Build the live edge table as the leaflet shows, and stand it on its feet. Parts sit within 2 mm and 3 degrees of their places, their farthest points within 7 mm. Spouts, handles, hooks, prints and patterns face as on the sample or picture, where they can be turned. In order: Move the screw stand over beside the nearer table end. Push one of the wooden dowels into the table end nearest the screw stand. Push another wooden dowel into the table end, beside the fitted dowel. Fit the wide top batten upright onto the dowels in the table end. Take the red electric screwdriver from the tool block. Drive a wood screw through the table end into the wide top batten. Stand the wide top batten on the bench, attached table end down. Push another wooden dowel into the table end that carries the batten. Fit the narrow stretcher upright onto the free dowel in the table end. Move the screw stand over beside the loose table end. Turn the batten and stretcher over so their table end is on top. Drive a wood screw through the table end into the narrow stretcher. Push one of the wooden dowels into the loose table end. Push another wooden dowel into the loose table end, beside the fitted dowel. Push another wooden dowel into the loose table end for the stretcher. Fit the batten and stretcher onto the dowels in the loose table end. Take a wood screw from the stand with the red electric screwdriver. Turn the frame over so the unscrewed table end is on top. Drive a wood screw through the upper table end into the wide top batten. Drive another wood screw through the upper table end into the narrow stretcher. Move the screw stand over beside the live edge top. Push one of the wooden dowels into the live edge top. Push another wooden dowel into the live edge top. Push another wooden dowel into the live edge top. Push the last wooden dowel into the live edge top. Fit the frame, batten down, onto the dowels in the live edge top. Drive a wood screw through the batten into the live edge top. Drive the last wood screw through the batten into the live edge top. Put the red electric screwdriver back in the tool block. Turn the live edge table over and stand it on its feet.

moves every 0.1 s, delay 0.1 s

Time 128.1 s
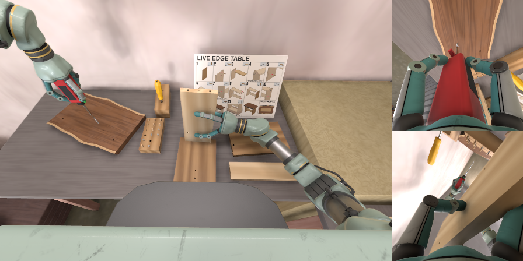C555 R502626353404500527473500404098t500509627i568543644m431543643e591621274 L388601358500600501501499600040t500525645i524486646m474485646e371537289 E501555

Re471519491
R501498498500499500500e468517492
Re466516494
Re465514495
Re464512497 Lt500476488i453517467
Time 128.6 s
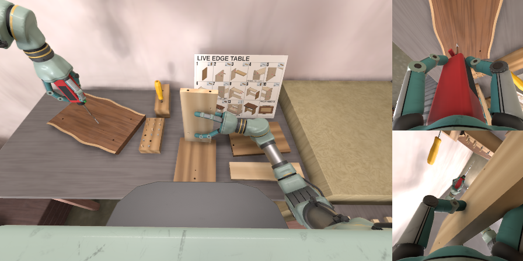C555 R502626353404500526474500404098t500509627i568543644m431543643e577630269 L388601358500600501501499600040t500525645i524486646m474485646e371537289 E501555

Re469508499
hold
hold
hold
R502497498
R502495498499499501500
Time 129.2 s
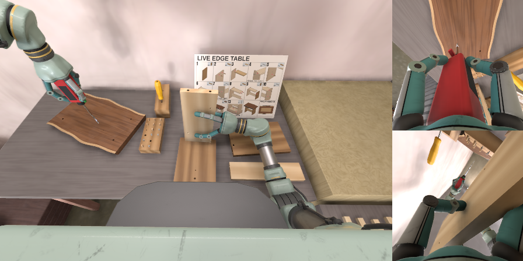C555 R502626353404500526474500404098t500509627i568543644m431543643e569632268 L388601358500600501501499600040t500525645i524486646m474485646e371537289 E501555

R502492498498499501500
R501489498496499501500
R501484498496500501500
R501480498496500501500i498496501
R500475497499500500500t500510488i496496502m497491501
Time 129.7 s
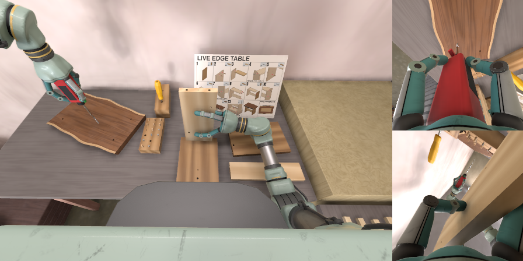C555 R502621353404500527473497404100t500510626i570541643m433548643e569632267 L388601358500600501501499600040t500525645i524486646m474485646e371537289 E501555

R499467496501500500500i495497502m495489501
R497459494506500499500i495496502e498498507
R496453492510501499500m494489501e497498507
R495450491515502498500i496495502
R495449490518502498500
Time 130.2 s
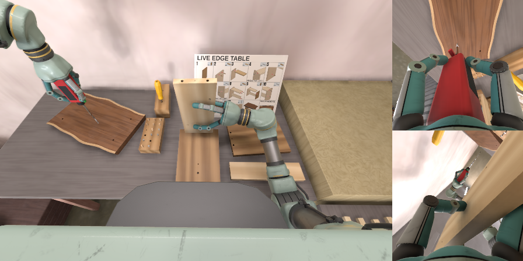C555 R500605350404498528472513405100t500510626i568541644m431548643e569631269 L388601358500600500501500600040t500525645i524486646m474485646e371537289 E501555

R495450489520502498500 L502497498501500500500
R494453489522502497500
R493457488523502497500 Li452517466m547517464
R493461488524503496500 L501497498
R493466488525503496500e496496508
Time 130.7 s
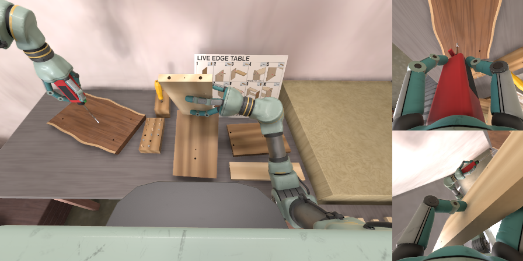C555 R496583345405492529471552420101t500511625i568543644m430546643e570629273 L388601358500600501501499600040t500525645i525486646m474484646e371537288 E501555

R493470488525503496500e496497508 Li453516467
R493475487525502495500i497491502m498491501e496498506
R493480487525502495500e499498505
R493485487526503495500
R493490488527503495500
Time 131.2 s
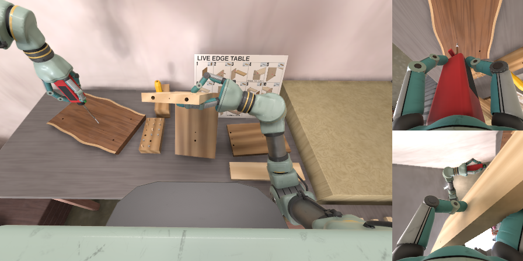C555 R493575341405488529473580446102t500511625i568545643m429546643e569629275 L388601358500600501501499600040t500525645i525485646m474484646e371537288 E501555

R493496488527503494500
R493501487527502494500
R493506487527503493500
R493510487527503493500
R493512488527503493500
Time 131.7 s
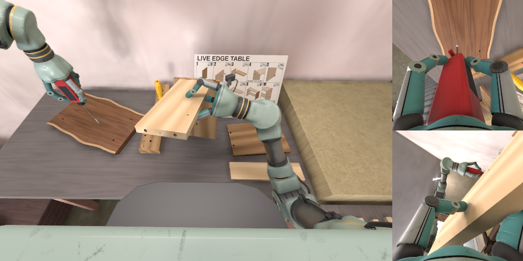C555 R488578335405485527482598489102t500511625i567548643m428544642e571630271 L388601358500600501501499600040t500525645i525485646m474484646e371537288 E501555

R493514487527502493500m501493501e503505490
R493515487529502492500m503494502
R493516487529503492500m504494502
R493515488530503491500m505495502
R493516487530503491500i500485503
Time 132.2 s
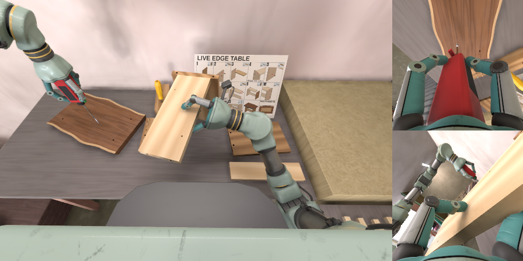C555 R485586330404485525494595531102t500511625i565550642m429543642e573632265 L388601358500600501501499600040t500525645i525485646m474484646e371537288 E501555

R493516487531503490500
R493516487531503490500
R492516487531502490500e503502493
R492516487531502490500e502502493
R492517486530503489500e503501494
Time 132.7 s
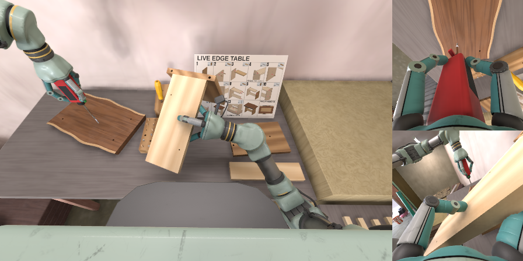C555 R481596325404488523507573568101t500511625i565551642m429542643e575633261 L388601358500600501501499600040t500525645i525485646m474484646e371537288 E501555

R492516486531503489500e507500496
R492516486531503489500e507500497
R492517486531502488500e507499497
R492518486530503488500e507499497
R492518486530503488500e506499497
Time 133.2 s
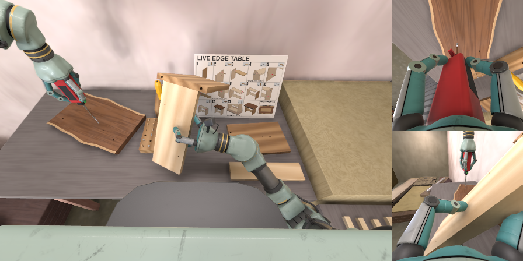C555 R477604320403493524519541589100t500511625i564551643m430541643e578634257 L388601358500600501501499600040t500525645i525485646m474484646e371537288 E501555

R492518486530503487500e506499497
R492518486529502487500e505499498
R492515487526502488500m504496502e505499498
R493514488523502490500m504495502e504500499
R496509491518502492500m505495502e503500500
